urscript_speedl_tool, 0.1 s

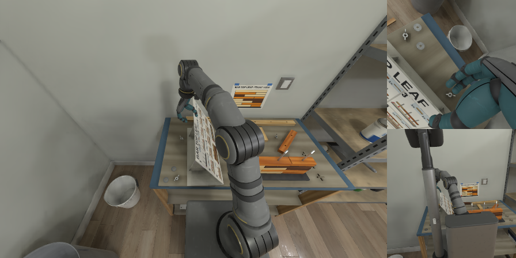R -14 407 454, 50 87 5, -86 50 -10, 44, tips 12 11 105, 18 67 105, 4 67 105. Base. Head 0 47. Camera 713, 0 73 68, 100 0 0

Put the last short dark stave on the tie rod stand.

speedl(in_tool([0.003, -0.039, -0.067, 0.00, 0.00, 0.00]), a=5)
rq_move(97)
set_thumb([0.000, -0.047, -0.002])
set_index([0.001, 0.048, 0.011])
set_middle([0.001, 0.049, 0.011])
set_base([0.000, 0.000, 0.00])
set_head([0.00, 0.00])
